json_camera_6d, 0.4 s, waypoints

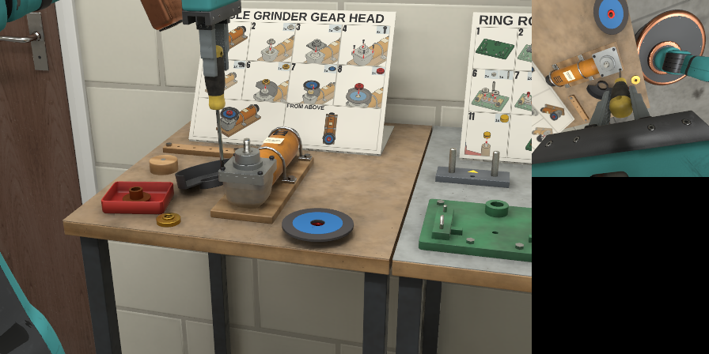R -78 -175 1152, 3 93 38, -38 36 -85, 31. Camera 532, -3 -93 -38
{"arm": {"position": [-0.078, -0.175, 1.152], "rotation": [0.926, 0.114, -0.360, -0.376, 0.362, -0.853], "gripper": 0.031}}

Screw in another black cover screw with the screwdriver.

{"arm": {"position": [-0.077, -0.172, 1.152], "rotation": [0.160, 0.367, -0.916, -0.987, 0.088, -0.137], "gripper": 0.022}}
